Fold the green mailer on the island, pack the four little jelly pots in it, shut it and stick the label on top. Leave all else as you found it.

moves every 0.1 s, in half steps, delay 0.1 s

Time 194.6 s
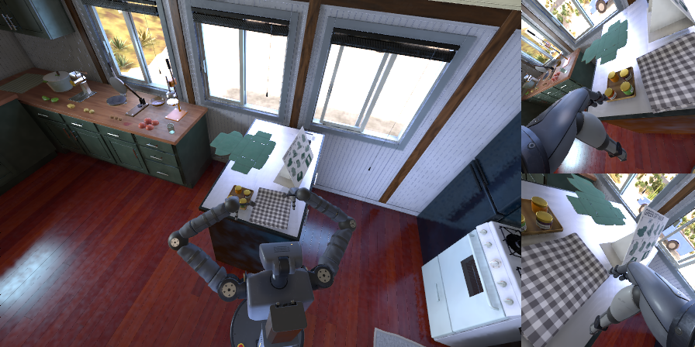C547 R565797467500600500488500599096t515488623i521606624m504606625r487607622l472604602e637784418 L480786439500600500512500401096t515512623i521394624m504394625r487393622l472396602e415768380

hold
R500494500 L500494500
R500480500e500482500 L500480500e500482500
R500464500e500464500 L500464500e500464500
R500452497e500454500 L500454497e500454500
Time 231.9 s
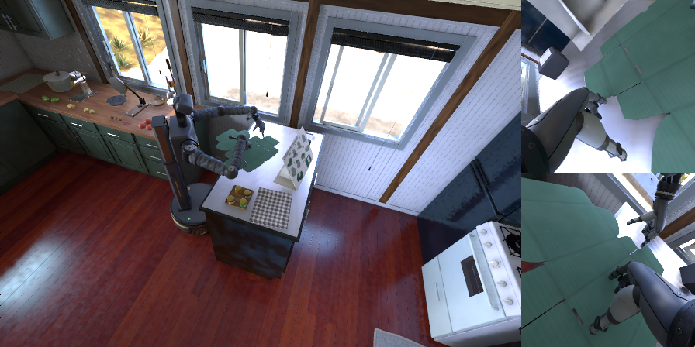C547 R483829614497600490531510595066t515488623i515594626m506544574r490540566l479539560e466791517 L515830677490599507419488558070t515512623i515398625m506456574r490460566l479461560e426796712

Ri503498501 L551502446502506499500
Ri503499501 L545502445
Ri503500500 L538502449500504500500
Ri502501500 L532500451500506500500
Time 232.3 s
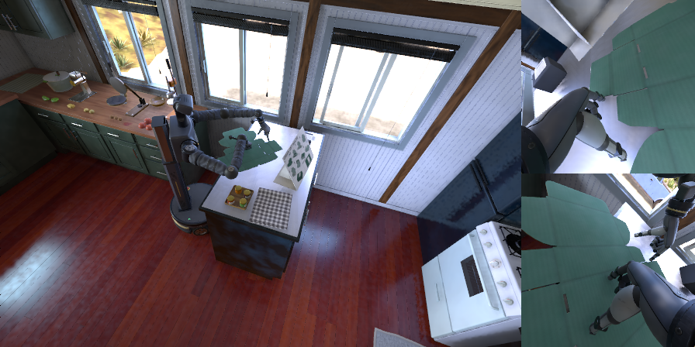C547 R483829614497600491531510595065t515488623i516592627m506544574r490540566l479539560e466791517 L525830665490599508421488560073t515512623i515391622m506456574r490460566l479461560e436793698

Ri502502500 L526500457i501496498
Ri502503500 L520502462502504499500i501497499
L513500478i501498499
Ri501503499 Li502497499
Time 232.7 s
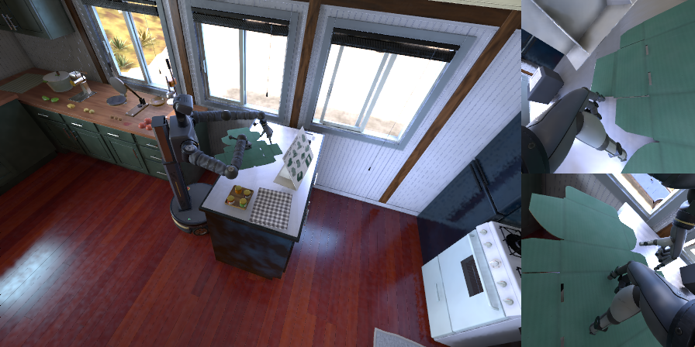C547 R483829613497600491531510595066t515488623i517593627m506544574r490540566l479539560e466791517 L529830657491599508423487563073t515512623i514392623m506456574r490460566l479461560e441790687

Ri501504499 Li502497499
Ri500504499 Li502497499
Ri500505499
Li501498499
Li502499499
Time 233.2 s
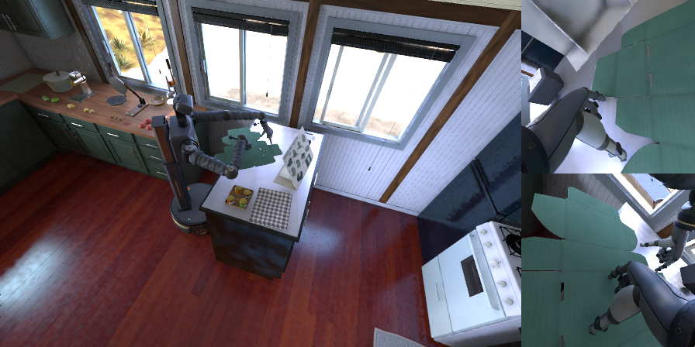C547 R483829613497600490531510595066t515488623i516594626m506544574r490540566l479539560e466791517 L530830657491599509423488563073t515512623i515392623m506456574r490460566l479461560e441790686

hold
Ri500505499 Li502500500
Li501503502
Li501506503
Li500506502
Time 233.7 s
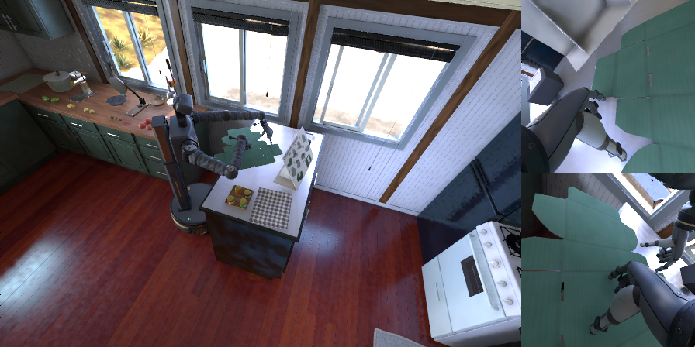C547 R483829613497599490530510595066t515488623i516594626m506544574r490540566l479539560e466791517 L530830657491599509423488563072t515512623i516394623m506456574r490460566l479461560e441790686

Li500506502
L501504502i500505501
Ri500504499 L501504502498500501500i500505501
hold
Li500504501
